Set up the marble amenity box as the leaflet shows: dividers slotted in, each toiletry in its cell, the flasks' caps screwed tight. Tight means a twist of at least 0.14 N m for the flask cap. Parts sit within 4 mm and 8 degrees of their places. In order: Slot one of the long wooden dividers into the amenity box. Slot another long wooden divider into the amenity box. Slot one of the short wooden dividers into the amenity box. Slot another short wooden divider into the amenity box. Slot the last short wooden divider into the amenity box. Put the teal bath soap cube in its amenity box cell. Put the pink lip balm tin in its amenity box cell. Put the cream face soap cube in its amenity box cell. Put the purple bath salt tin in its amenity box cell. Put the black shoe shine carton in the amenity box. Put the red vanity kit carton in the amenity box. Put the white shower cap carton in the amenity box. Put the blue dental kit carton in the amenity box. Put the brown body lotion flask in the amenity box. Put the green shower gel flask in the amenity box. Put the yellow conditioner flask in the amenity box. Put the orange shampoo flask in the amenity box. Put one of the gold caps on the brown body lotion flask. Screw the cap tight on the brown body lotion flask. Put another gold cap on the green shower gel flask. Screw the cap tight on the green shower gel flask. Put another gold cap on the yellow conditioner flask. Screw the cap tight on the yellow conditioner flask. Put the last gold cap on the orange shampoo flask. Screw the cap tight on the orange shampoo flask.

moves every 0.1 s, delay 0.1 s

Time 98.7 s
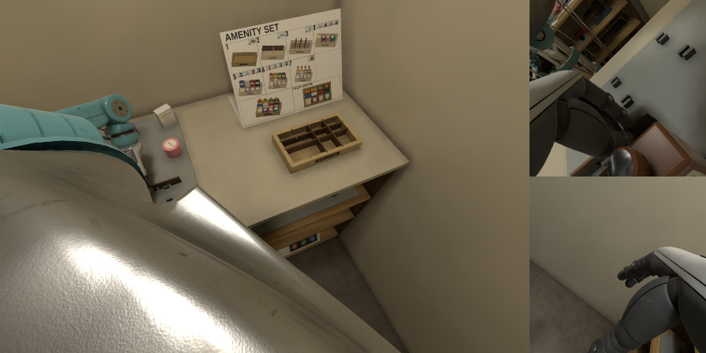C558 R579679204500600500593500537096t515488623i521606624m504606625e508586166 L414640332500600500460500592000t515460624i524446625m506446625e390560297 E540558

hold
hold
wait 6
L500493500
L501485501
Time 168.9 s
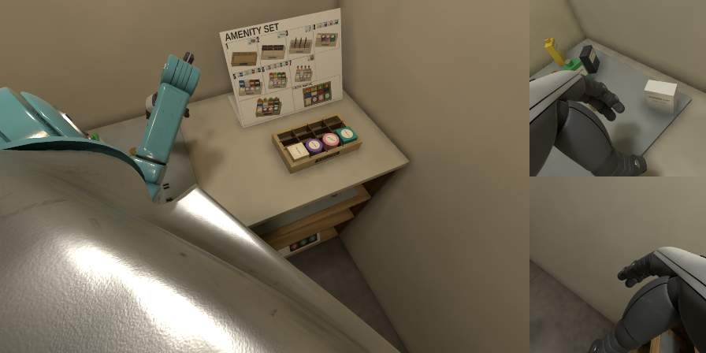C558 R579679204500600500593500537096t515488623i521606624m504606625e507586166 L427617381503592538599491514060t515491624i524416626m506416626e434598301 E540558

L466497498505481500500
L465497497504480501500
L465497497504480501500
L465497496504480501500
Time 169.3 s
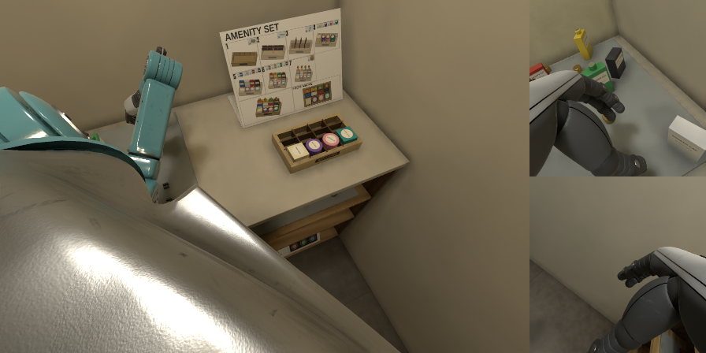C558 R579679204500600500593500537096t515488623i521606624m504606625e507586166 L412616380491590543591489541060t515491624i524416626m506416626e434597302 E540558

L466497496504480502500
L466497496504480502500
L466497496504480502500e509497512
L466497497504480502500e516497516
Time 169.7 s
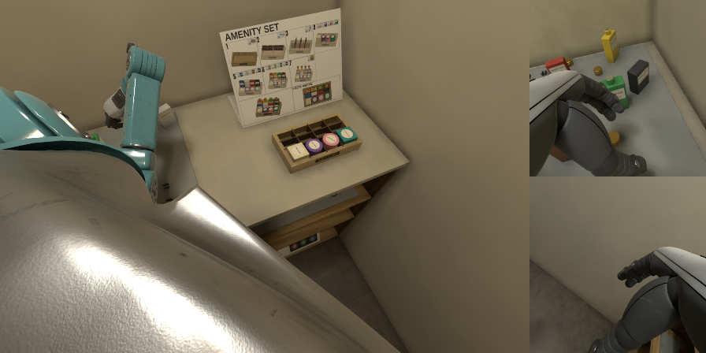C558 R579679204500600500593500537096t515488623i521606624m504606625e507586166 L397614378477587544576488564060t515491624i524416626m506416626e435595306 E540558

L466498497504480503500e518495519
L465497497504480504500e515492521
L461497496503481504500e506488522
L456497496503481503500
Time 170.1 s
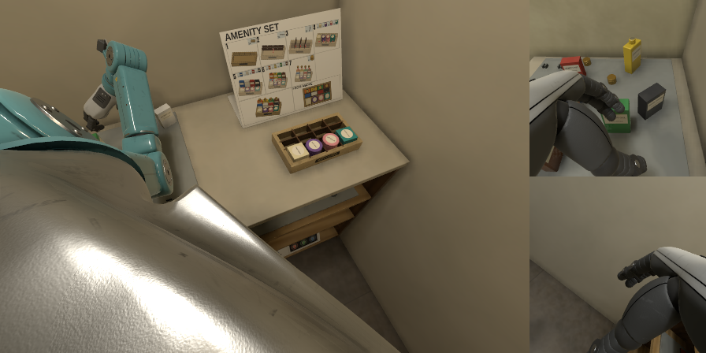C558 R579679204500600500593500537096t515488623i521606624m504606625e507586166 L381613377462584539555487582060t515491624i524416626m506416626e440592315 E540558

L449499496502484503500
L446504495502488503500
L452514495501494502500
L462522496
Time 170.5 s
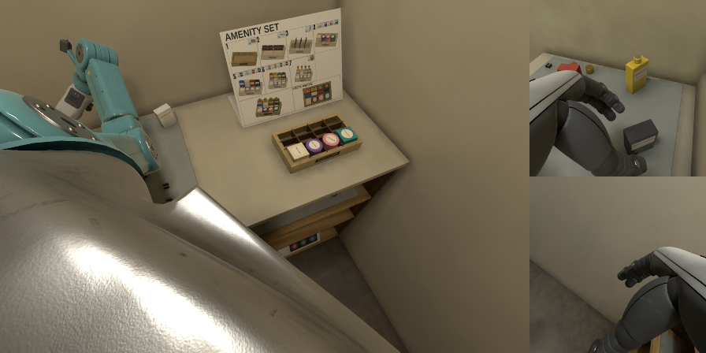C558 R579679204500600500593500537096t515488623i521606624m504606625e507586166 L360615374452581534540486591060t515491624i524416626m506416626e431585320 E540558

L478523497500500500500
L491519499
L498511500
hold
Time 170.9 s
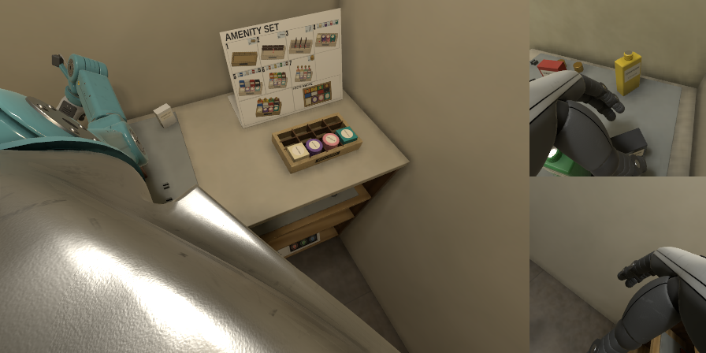C558 R579679204500600500593500537096t515488623i521606624m504606625e507586166 L354623374452581533540486591060t515491624i524416626m506416626e427583321 E540558

L500501500
hold
hold
L500504501t500494500i500504500m500505499
L500510501
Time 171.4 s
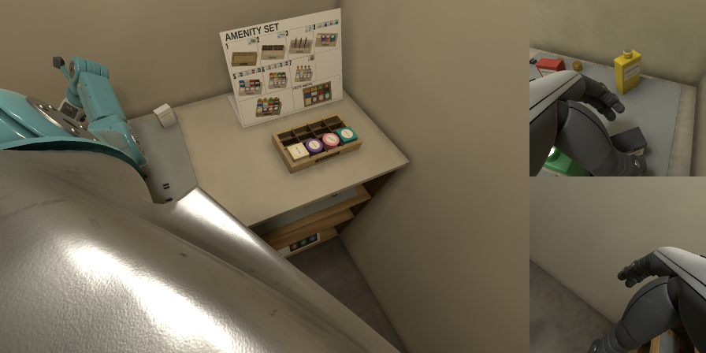C558 R579679204500600500593500537096t515488623i521606624m504606625e507586166 L354624374452581534540486591058t515490624i524417626m506417626e427583321 E540558

L500514501500501501500i500505500m500505500
L500516501t500496500i500505500m500505500
L501515500499500500500t500496500i500505500m500505500
L500511500i500505500m500505500
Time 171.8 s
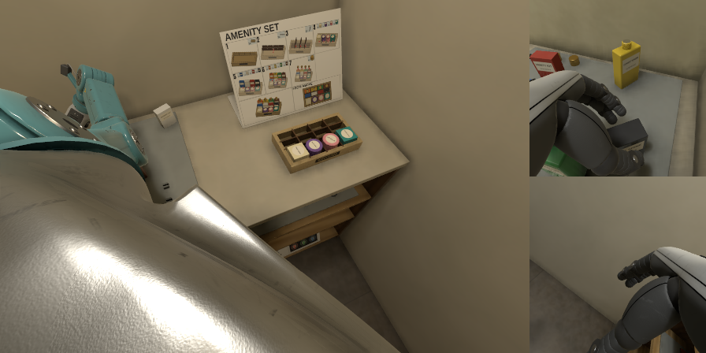C558 R579679204500600500593500537096t515488623i521606624m504606625e507586166 L354630374452581533541487590045t515483624i524423626m506424625e427582321 E540558

L500506500500500500500t500496500i500505500m500505500
Li500505500m500505500
Lt500496500i500506500m500505500
Lt500496500i500506500m500505500
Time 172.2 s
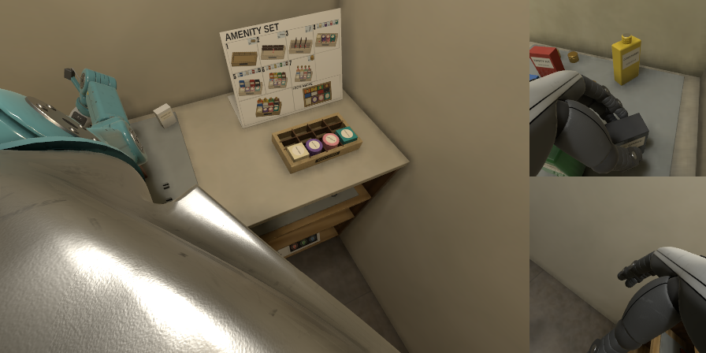C558 R579679204500600500593500537096t515488623i521606624m504606625e507586166 L354631374452581533541487590035t516479624i524430626m506430625e427582321 E540558

Lt500496500i500506500m500505500
Lt500496500i500506500m500505500
Lt499496500i500506500m500505500
Lt499500500i500506500m501500500
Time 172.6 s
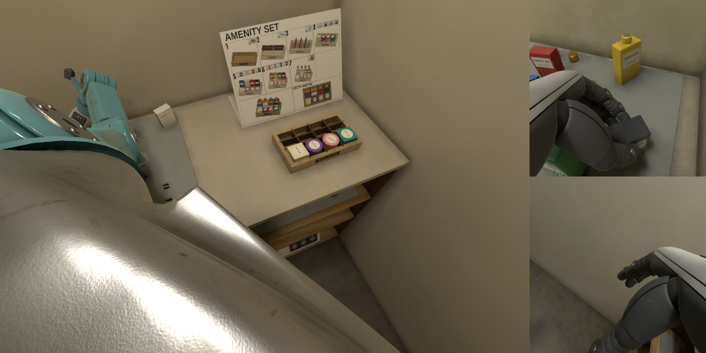C558 R579679204500600500593500537096t515488623i521606624m504606625e507586166 L354631374452581533541487590025t516476625i524437626m506435626e427582321 E540558

Lt500496499i500502499m500501499
Lt501489498i499504498m500504498
Lt502482495i499506497m500508497
Li499508497
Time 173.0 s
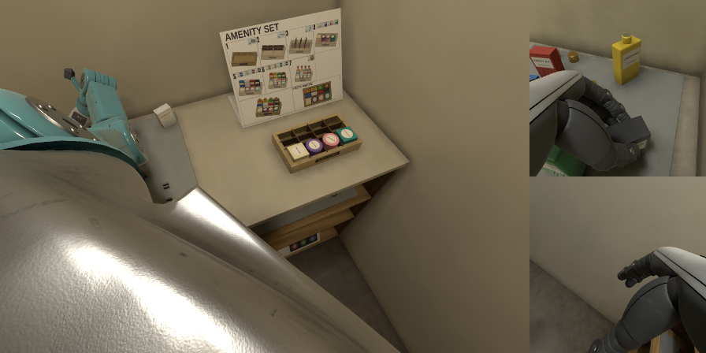C558 R579679204500600500593500537096t515488623i521606624m504606625e507586166 L354631374452581533541487590023t516474624i524437625m506436625e427582321 E540558

Lt501483496i499509497m499508497
Lt501484496
hold
Lt502484496
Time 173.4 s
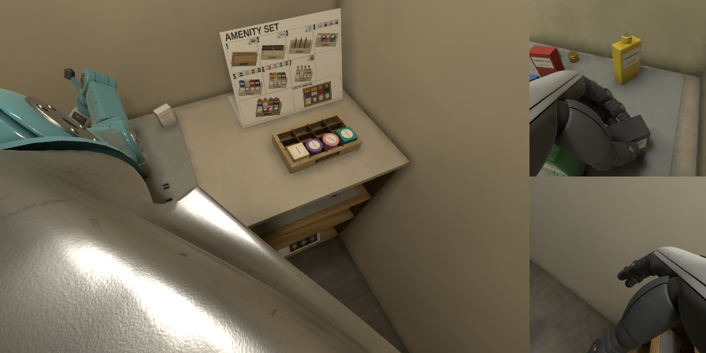C558 R579679204500600500593500537096t515488623i521606624m504606625e507586166 L354631374452581533541487590022t516474624i524437625m506436625e427582321 E540558

hold
Lt501484496m500508497
hold
Lt500484496
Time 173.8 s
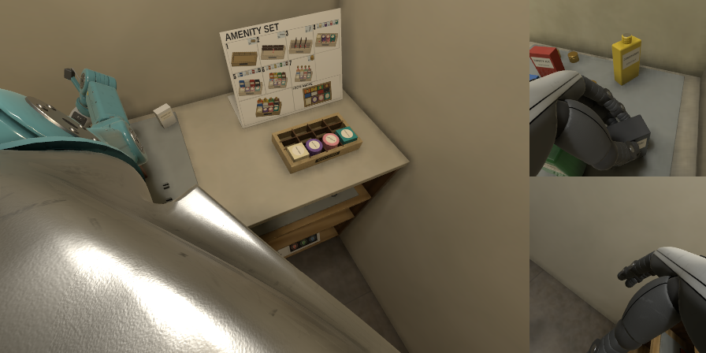C558 R579679204500600500593500537096t515488623i521606624m504606625e507586166 L354631374452581533541487590022t516474624i524437625m506436625e427582321 E540558

hold
hold
hold
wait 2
L500493500
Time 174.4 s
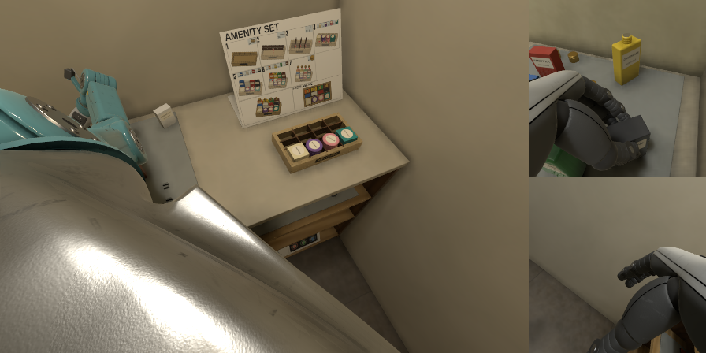C558 R579679204500600500593500537096t515488623i521606624m504606625e507586166 L354631374452581533541487590022t515474624i524437625m506436625e427582321 E540558

L501484500
L502471500
L505460500
L512452502
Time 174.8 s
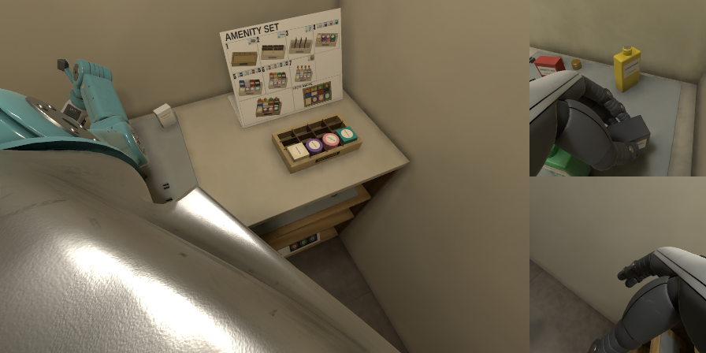C558 R579679204500600500593500537096t515488623i521606624m504606625e507586166 L355620374452581534541487590022t515474624i524437625m506436625e428583321 E540558

L520451504
L531457506500501500500
L541467507500504500500e525505506
L549481508500507500500e541509505
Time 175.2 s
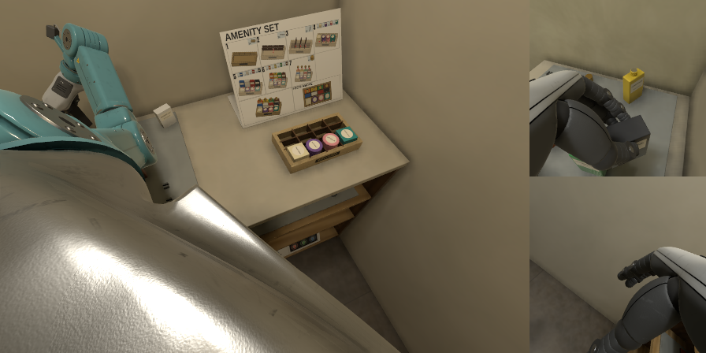C558 R579679204500600500593500537096t515488623i521606624m504606625e507586166 L367602376453581535543486589022t515474624i524437625m506436625e435584323 E540558

L553492509499511500500e553510503
L553499509499515500500e556510498
L552501508500517500500e546512490
L550501508500518500500
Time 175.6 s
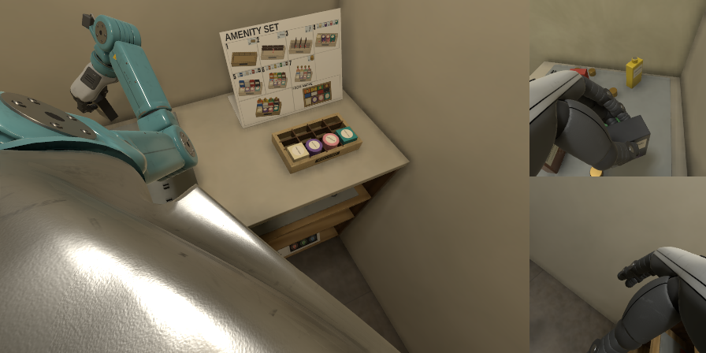C558 R579679204500600500593500537096t515488623i521606624m504606625e507586166 L389601380461581543560487579022t515474624i524438625m506436625e455589321 E540558

L549501508500519500500
L549502508500519500500
L549502508499519500500e515511480
L548501508499520500500e511510481
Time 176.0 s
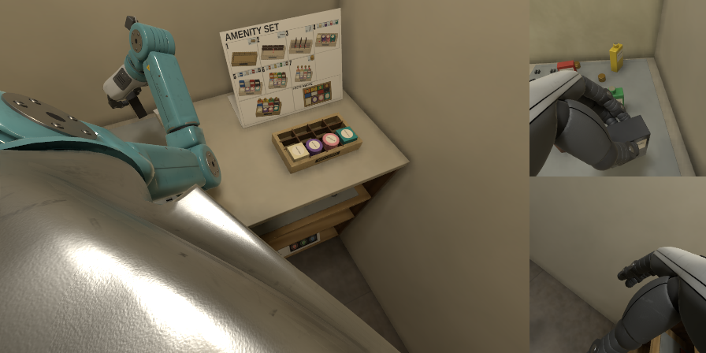C558 R579679204500600500593500537096t515488623i521606624m504606625e507586166 L410601384474581552579487560022t515474624i524438625m506436625e465594314 E540558

L548501508500520499500e512508483
L549501508500519499500
L549501508500519500500
L548502509500520500500
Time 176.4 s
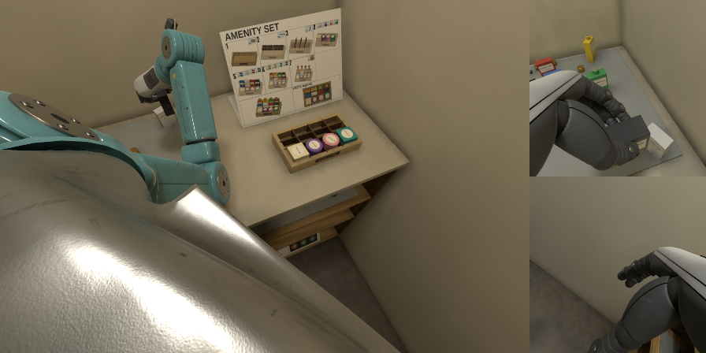C558 R579679204500600500593500537096t515488623i521606624m504606625e507586166 L431601387489581557593487536022t515474624i524438625m506436625e471596307 E540558

L548502509500520500500
L548501509500519499500
L548500509500519499500
L548500509500519500500e499502495
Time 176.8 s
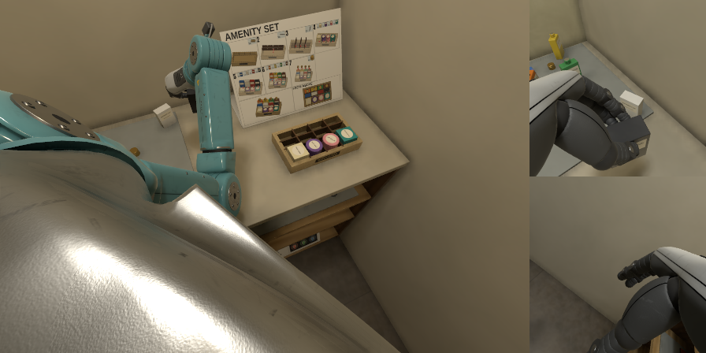C558 R579679204500600500593500537096t515488623i521606624m504606625e507586166 L452602391506582557599487509022t515474624i524438625m506436625e476597303 E540558

L548501509500520500500e492503498
L548502508500520500500e489503501
L548502508500520499500e484502506
L549503507500519499500e478500511
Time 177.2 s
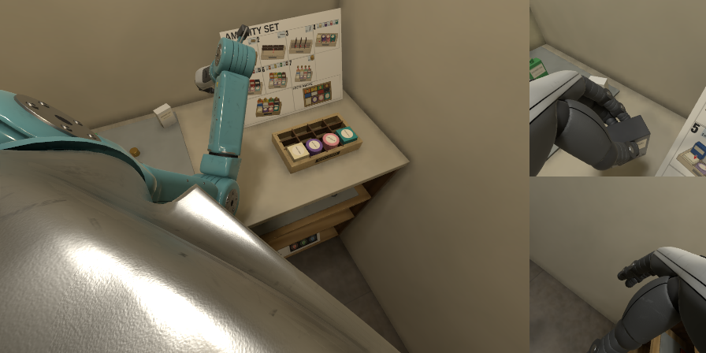C558 R579679204500600500593500537096t515488623i521606624m504606625e507586166 L473602395521582554597487481022t515474624i524438625m506436625e472598303 E540558

L548504506499519500500e476498515
L548505505499520500500e477495517
L548506505500520499500e485494516
L548506504500520499500e493494513
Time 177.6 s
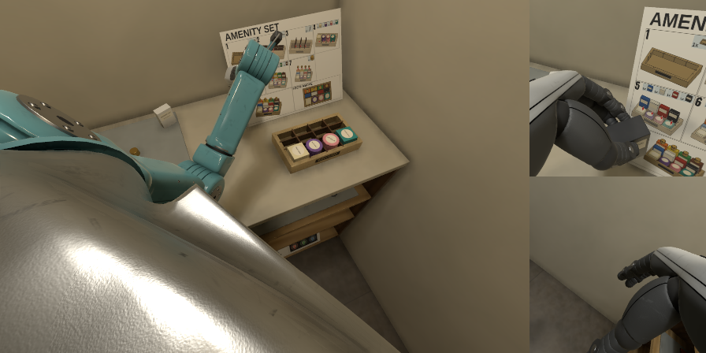C558 R579679204500600500593500537096t515488623i521606624m504606625e507586166 L494604397535582545588488455022t515474624i524438625m506436625e464596309 E540558

L549507502499520499500e502495510
L549507501500520500500e508495508
L549508501500519499500e511495506
L548509500500519499500
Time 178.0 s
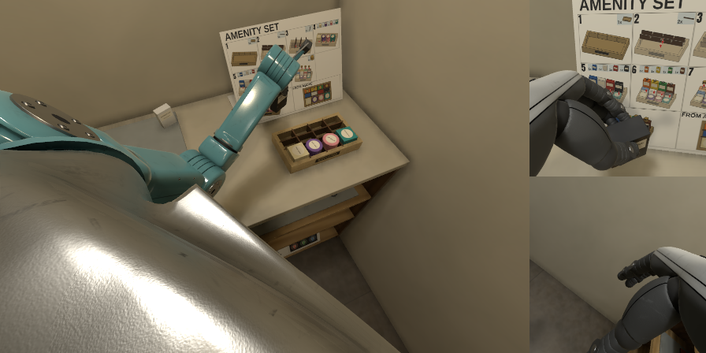C558 R579679204500600500593500537096t515488623i521606624m504606625e507586166 L515607397546582533572487432022t515474624i524438625m506436625e466594313 E540558

L549510498500520499500
L550511497500519500500e508490512
L551512497500518500500e510488514
L551512497500515500500e515486514
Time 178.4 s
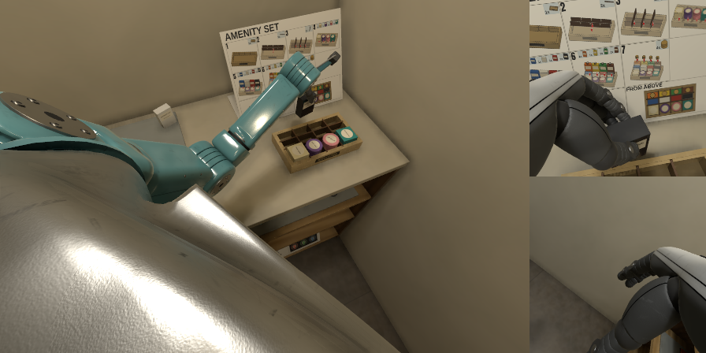C558 R579679204500600500593500537096t515488623i521606624m504606625e507586166 L536612396553583519551487415022t515474624i524438625m506436625e471590317 E540558

L553513495500512499500e521484512
L550513495500508499500e523481512
L544514496500505499500e526481508
L530513498
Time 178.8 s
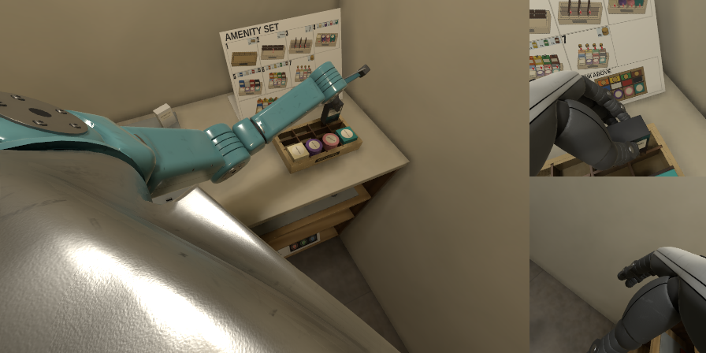C558 R579679204500600500593500537096t515488623i521606624m504606625e507586166 L557618393555583512540487409022t515474624i524438625m506436625e481583322 E540558

L516512499
L506507500
L501502501
hold
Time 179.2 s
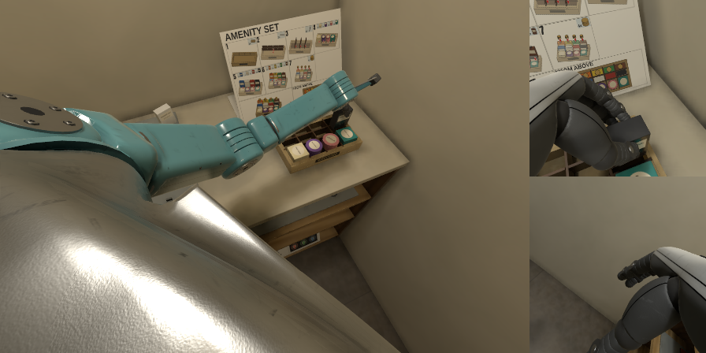C558 R579679204500600500593500537096t515488623i521606624m504606625e507586166 L561621393556582512539487409022t515474624i524438625m506436625e485581321 E540558

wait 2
L500500500
L500502499
L501504498
L501505498
L501505499
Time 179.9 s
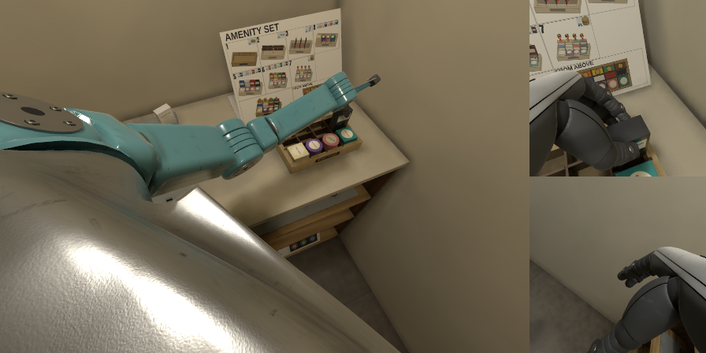C558 R579679204500600500593500537096t515488623i521606624m504606625e507586166 L561623393556582512539487409022t515474624i524438625m506436625e485582321 E540558

L501505500
L500506500
L500505500
L500506499
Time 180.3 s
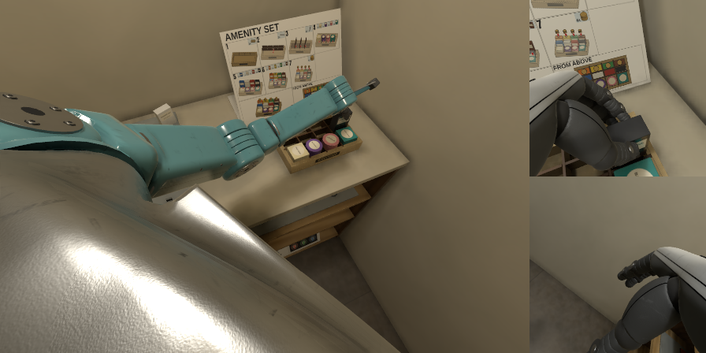C558 R579679204500600500593500537096t515488623i521606624m504606625e507586166 L561625393556582512539487409022t515474624i524438625m506436625e485582320 E540558

L500505500
L500506500
L500506500
L500505500
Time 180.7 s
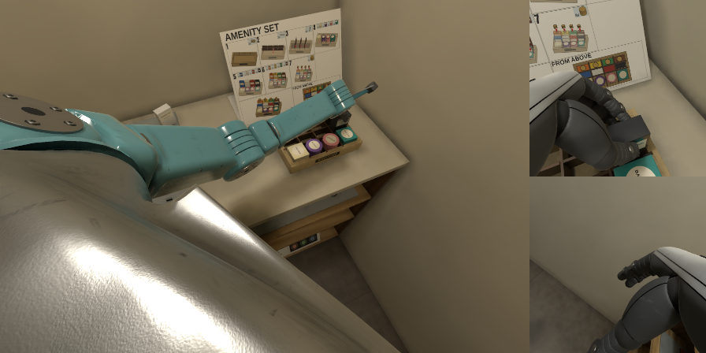C558 R579679204500600500593500537096t515488623i521606624m504606625e507586166 L562627392556582512539487409022t515474624i524438625m506436625e486582320 E540558

L500505500
L500505500
L500506500
L500506500
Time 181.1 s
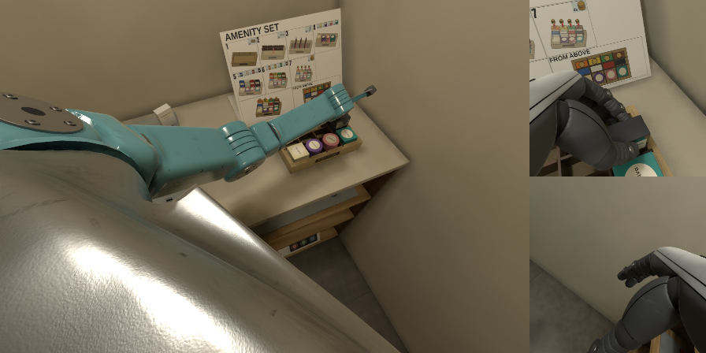C558 R579679204500600500593500537096t515488623i521606624m504606625e507586166 L562629392556582512539487409022t515474624i524438625m506436625e486582320 E540558

L500505500
L500503500
L500502500
hold
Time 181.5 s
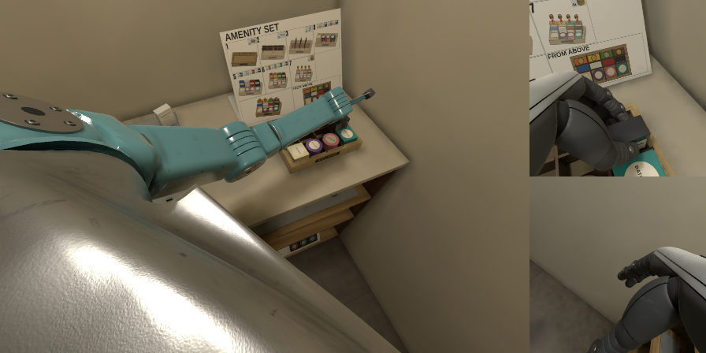C558 R579679204500600500593500537096t515488623i521606624m504606625e507586166 L562631393556582512539487409022t515474624i524438625m506436625e487582319 E540558

hold
Lt501492499i499504499m500504499
L500500500t499500500i500501500m500501500
Lt500501500i500499500m500499500
L500498500t500501500i500498500m500498500
L500492500t500501500i500497500m500498500
L499484500t500502500i500497500m500497500
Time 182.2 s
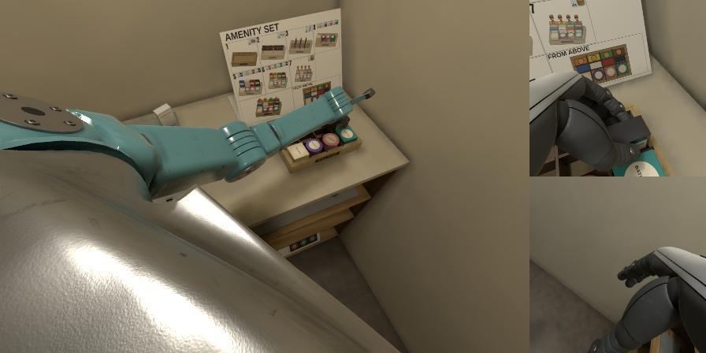C558 R579679204500600500593500537096t515488623i521606624m504606625e507586166 L562630392556582512539487409027t515476624i524435625m506434625e486582319 E540558

L491475498t500508500i500490500m500491500
L479470495t500506500e472511505
L464474489500499500500t500503500i500493500m500494500e458516504
L452482485500497500500e452518498
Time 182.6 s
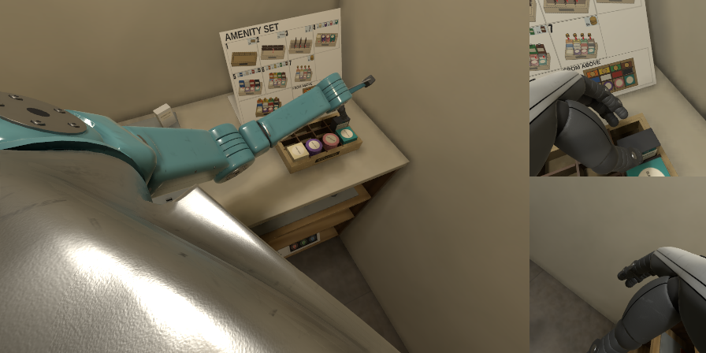C558 R579679204500600500593500537096t515488623i521606624m504606625e507586166 L553619390556582513540487409042t515482624i524425625m506425625e476586321 E540558

L446490483500495501500e451518492
L444495483500493501500
L444498483500490501500
L444498483500487502500
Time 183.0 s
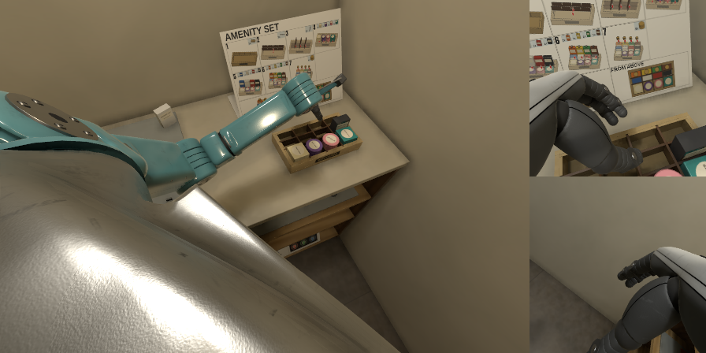C558 R579679204500600500593500537096t515488623i521606624m504606625e507586166 L531616383554582519549488414043t515482624i524424625m506424625e456593316 E540558

L444498483499485502500
L444498483499484502500e467506484
L444498483500483503500e467504484
L444498483500483503500e469503483
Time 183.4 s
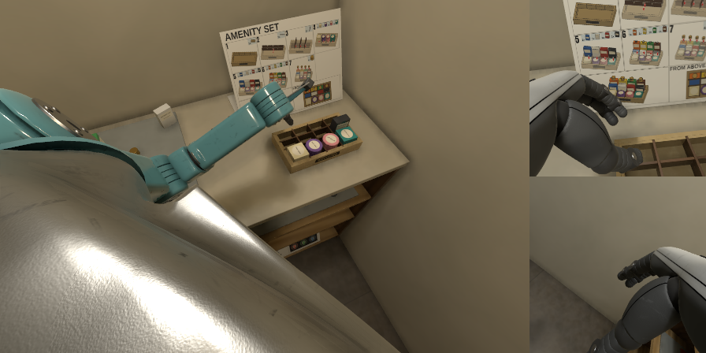C558 R579679204500600500593500537096t515488623i521606624m504606625e507586166 L507615376546584529567489427043t515482624i524424625m506424625e442596309 E540558

L444498483499484502500e470502481
L444498483499484502500e470500480
L444498483499484503500e471498480
L444498483499483503500e472497479
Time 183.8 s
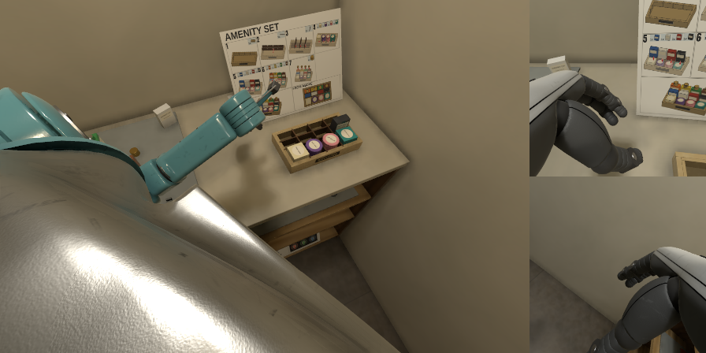C558 R579679204500600500593500537096t515488623i521606624m504606625e507586166 L484613369536585538582491443043t515482624i524424625m506424625e430596300 E540558

L445498483499483502500e473496478
L445497483499484502500
L444498484499484503500
L444498484499483503500
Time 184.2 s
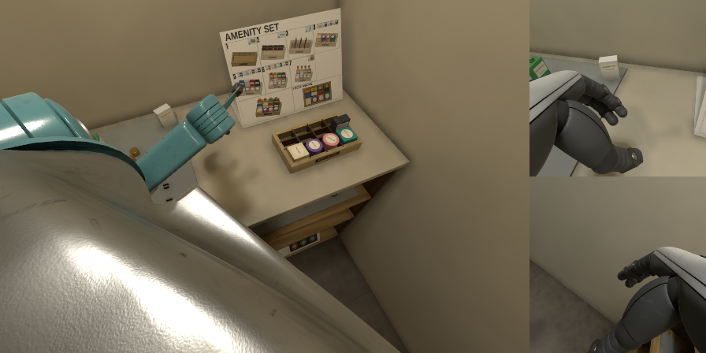C558 R579679204500600500593500537096t515488623i521606624m504606625e507586166 L461612362525587544593492463043t515482624i524424625m506424625e419594290 E540558

L444498483499483502500e478492474
L444498483499484502500e479490473
L444499483498484502500e482491472
L445500482498483502500e486491471
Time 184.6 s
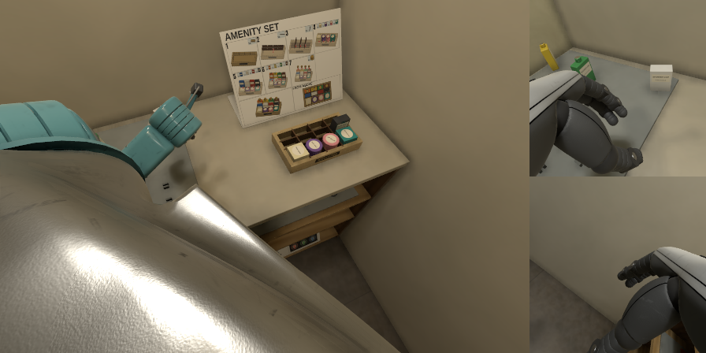C558 R579679204500600500593500537096t515488623i521606624m504606625e507586166 L437611355512588546599494486043t515482624i524424625m506424625e410591278 E540558

L446500480498483502500e489491470
L446501479498484502500e491491469
L447502478498484502500e493492470
L448503478499484502500e495492471
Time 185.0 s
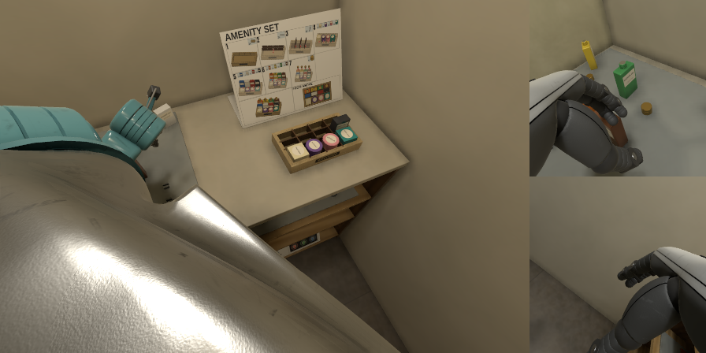C558 R579679204500600500593500537096t515488623i521606624m504606625e507586166 L414612346500589545599496509043t515482624i524424625m506424625e406587265 E540558

L448504476499484502500e497491472
L448505475498484502500e498492474
L450507474498484501500e500492477
L450508473498484501500e501493479
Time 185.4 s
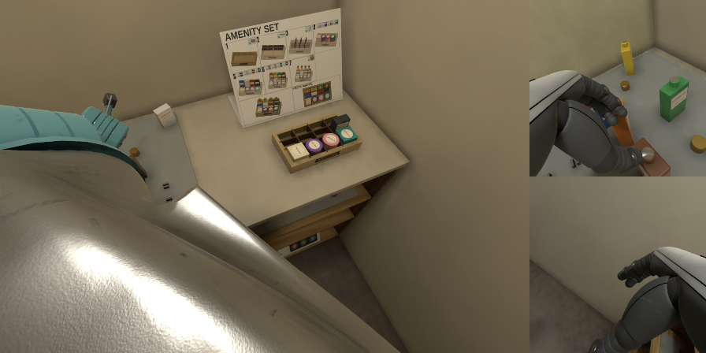C558 R579679204500600500593500537096t515488623i521606624m504606625e507586166 L392614336489590542595497532043t515482624i524424625m506424625e405583254 E540558

L451508472498485501500e501493480
L451509471498486501500e501493482
L451509470498488501500e501491482
L452509470499490501500e500490483
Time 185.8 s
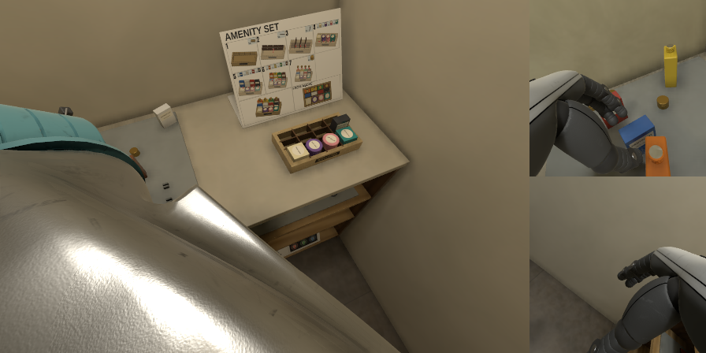C558 R579679204500600500593500537096t515488623i521606624m504606625e507586166 L371618323480591536587499550043t515482624i524424625m506424625e406580246 E540558

L454509472499494501500e500489483
L458510475500496500500e500490485
L470510481500498500500
L482509489
